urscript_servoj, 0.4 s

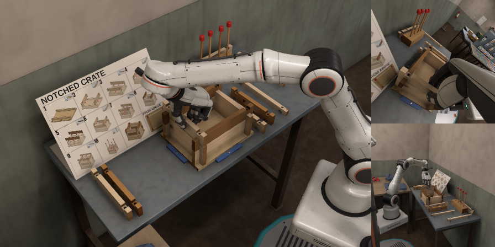R joints -21 27 78 -66 121 91, 604 100 953, 2 6 -100, -34 -94 -7, 10, tips 21 51 175, 34 83 178, 8 83 178, -15 61 79, -31 60 72. Torso joints 401. Base. Camera 133 920 1925, 35 -60 -72, -87 -50 0
servoj([-0.3652, 0.4696, 1.3549, -1.1522, 2.1089, 1.5842])
rq_move(236)
set_thumb([0.021, 0.051, 0.175])
set_index([0.034, 0.083, 0.178])
set_middle([0.008, 0.083, 0.178])
set_ring([-0.015, 0.061, 0.079])
set_little([-0.031, 0.060, 0.072])
set_torso([0.401])
set_base([0.000, 0.000, 0.0000])

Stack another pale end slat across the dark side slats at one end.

servoj([-0.3654, 0.4695, 1.3656, -1.1429, 2.0932, 1.5971])
rq_move(232)
set_thumb([0.021, 0.050, 0.176])
set_index([0.034, 0.084, 0.178])
set_middle([0.008, 0.084, 0.178])
set_ring([-0.015, 0.062, 0.079])
set_base([0.000, 0.000, 0.0001])
